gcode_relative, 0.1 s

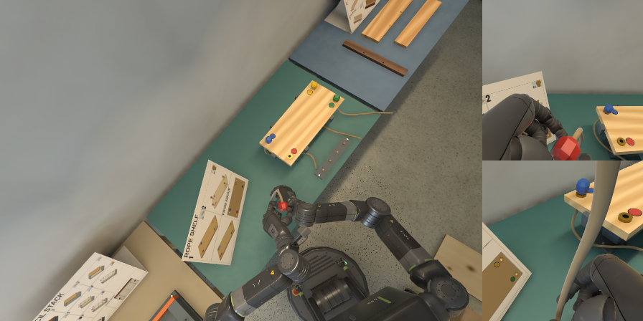R 562 69 1023, 22 56 -80, 83 -54 -15, 8, tips 15 30 125, 15 64 126, 6 43 75, -10 40 66, -21 39 59. L 480 69 1259, 36 -58 -73, -85 -53 0, 16, tips 15 -27 124, 16 -69 125, 6 -45 63, -10 -43 56, -22 -41 51. Base. Camera 380 152 2162, 34 -4 -94, -47 -87 -13

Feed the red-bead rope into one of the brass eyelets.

T1 G91 G1 X0.0 Y0.0 Z0.0 A0.0 B0.0 C0.0 S1.2
T1 M100 (thumb) -0.6 2.5 0.1
T1 M100 (index) -0.9 -3.5 0.1
T2 G91 G1 X0.0 Y0.0 Z0.0 A0.0 B0.0 C0.0 S0.3
